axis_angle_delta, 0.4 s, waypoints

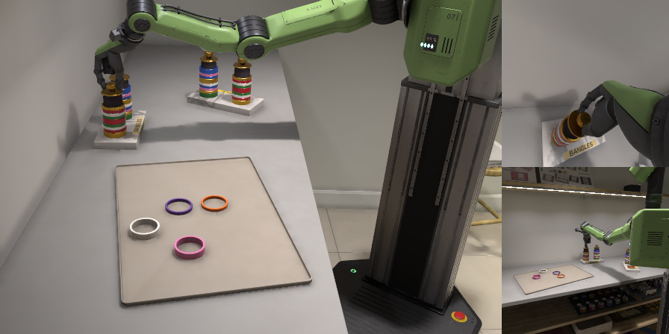R 495 -694 960, 0 0 -100, -3 -100 0, 7, tips 4 31 125, 27 62 125, 7 44 69, -10 42 62. Base. Camera 1401 349 1450, -74 -49 -47, -57 82 5

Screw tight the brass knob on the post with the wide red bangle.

position: 0.0 0.0 0.0; rotation: -0.03 -0.08 -1.00 0.4; gripper: 0.0; thumb: 1.7 1.7 -0.6; index: -0.9 -1.5 -0.6; middle: 0.0 0.0 -0.1; ring: 0.0 0.0 0.0
base: 0.0 0.0 0.0
